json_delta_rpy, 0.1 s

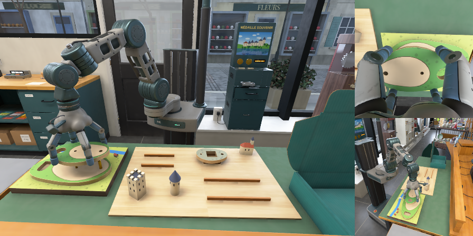R 593 -125 113, 0 0 -100, -45 -89 0, 141, tips 0 -81 159, 81 0 159, 0 80 159, -81 0 159. Base. Camera 976 356 476, -86 -28 -42, -32 95 1

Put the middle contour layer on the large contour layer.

{"arm": {"position": {"x": 2.1, "y": -2.8, "z": -5.8}, "grip": 0.79}}
